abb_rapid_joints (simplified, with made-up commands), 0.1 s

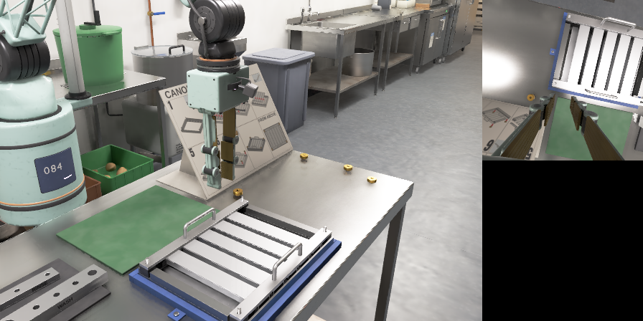R joints -4 37 107 -1 36 0, 770 51 987, 1 -1 -100, 8 -100 1, 43. Torso joints 153. Base. Camera 1356 -640 1422, -56 73 -41, 79 61 0
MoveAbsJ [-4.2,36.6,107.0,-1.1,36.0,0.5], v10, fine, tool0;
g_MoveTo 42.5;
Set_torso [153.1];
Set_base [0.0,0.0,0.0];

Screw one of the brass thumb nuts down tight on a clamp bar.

MoveAbsJ [-8.7,36.0,108.6,0.3,35.4,0.3], v400, fine, tool0;
g_MoveTo 40.4;
